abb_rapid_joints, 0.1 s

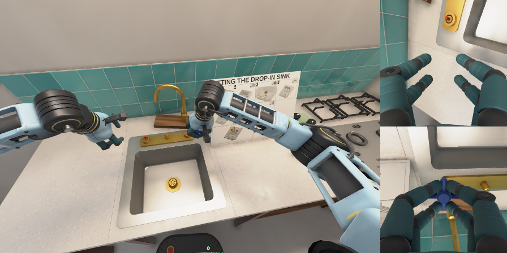R joints 66 27 -67 104 -121 95 150, 495 -48 1002, 26 10 -96, -14 99 6, 3, tips 19 -9 131, 19 10 131, -19 10 131, -19 -10 131. L joints 96 74 -92 134 -111 79 -101, 454 253 1055, 46 2 -89, -85 -30 -44, 34, tips 18 25 131, 19 -25 131, -19 -25 131, -19 25 131. Torso joints 745. Base. Head -3 48. Camera 133 -2 1443, 66 -3 -75, -5 -100 0
T_ROB_R: MoveAbsJ [66.2,27.3,-66.8,104.3,-120.8,94.9,150.5], vmax, fine, tool0;
T_ROB_R: g_MoveTo 3.4;
T_ROB_R: Set_thumb [18.8,-9.2,130.6];
T_ROB_R: Set_index [18.6,10.4,131.1];
T_ROB_R: Set_middle [-18.6,10.2,130.8];
T_ROB_R: Set_ring [-18.6,-9.7,130.8];
T_ROB_L: MoveAbsJ [95.7,74.5,-91.9,133.7,-110.8,79.2,-100.9], vmax, fine, tool0;
T_ROB_L: g_MoveTo 34.1;
T_ROB_L: Set_thumb [18.5,25.3,131.4];
T_ROB_L: Set_index [18.6,-25.1,130.9];
T_ROB_L: Set_middle [-18.6,-25.2,130.9];
T_ROB_L: Set_ring [-18.6,24.9,131.0];
Set_torso [745.2];
Set_base [0.0,0.0,0.0];
Set_head [-2.6,48.3];

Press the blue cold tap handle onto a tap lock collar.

T_ROB_R: MoveAbsJ [66.9,21.5,-67.3,96.9,-120.5,93.6,149.4], vmax, fine, tool0;
T_ROB_R: g_MoveTo 0.0;
T_ROB_R: Set_thumb [18.8,-1.4,126.7];
T_ROB_R: Set_index [18.6,-2.7,124.9];
T_ROB_R: Set_middle [-18.6,-1.8,125.1];
T_ROB_R: Set_ring [-18.6,2.2,125.3];
T_ROB_L: MoveAbsJ [95.7,74.5,-91.9,133.8,-110.8,79.1,-100.9], vmax, fine, tool0;
T_ROB_L: g_MoveTo 33.8;
T_ROB_L: Set_thumb [19.0,24.7,131.5];
T_ROB_L: Set_index [18.6,-24.9,131.0];
T_ROB_L: Set_middle [-18.6,-25.5,130.8];
T_ROB_L: Set_ring [-18.6,24.8,131.1];
